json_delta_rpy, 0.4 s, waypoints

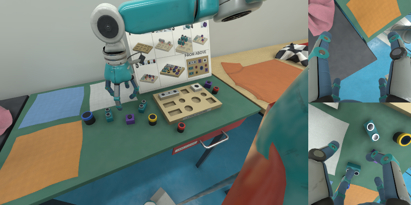R 441 -187 866, 1 1 -100, -72 70 0, 100, tips 0 -57 123, 25 0 123, 0 56 123, -24 0 123. L 459 234 1050, 0 -1 -100, -21 -98 1, 126, tips 0 73 123, 73 0 123, 0 -73 123, -73 0 123. Base. Head -42 44. Camera 137 -55 1137, 53 -48 -70, -67 -74 0

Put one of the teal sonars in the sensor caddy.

{"right": {"position": {"x": 19.6, "y": 59.4, "z": -7.2}, "rotation": {"roll": -0.2, "pitch": -0.2, "yaw": 22.5}, "grip": 0.80, "thumb": {"thumb_x": 0.0, "thumb_y": 0.2, "thumb_z": 0.0}, "index": {"index_x": 0.1, "index_y": 0.0, "index_z": 0.0}, "middle": {"middle_x": 0.0, "middle_y": -0.1, "middle_z": 0.0}, "ring": {"ring_x": -0.1, "ring_y": 0.0, "ring_z": 0.0}}, "left": {"position": {"x": -0.3, "y": -0.3, "z": 0.2}}, "base": {"forward": -0.2, "left": 0.0, "turn_left": 0.0}, "head": {"pan": 0.1, "tilt": 0.0}}
